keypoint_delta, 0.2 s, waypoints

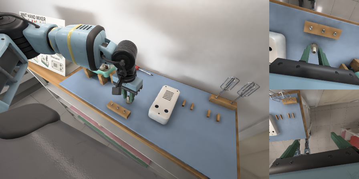R 444 125 46, -1 100 0, 91 0 -42, 110. L -27 374 289, 1 100 -1, -85 1 53, 27. Base. Head 25 48. Camera 422, 0 74 67, 100 0 0

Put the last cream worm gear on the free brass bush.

R500500500502501500502500500 L499480504514499491484500509 B500500500 E499500
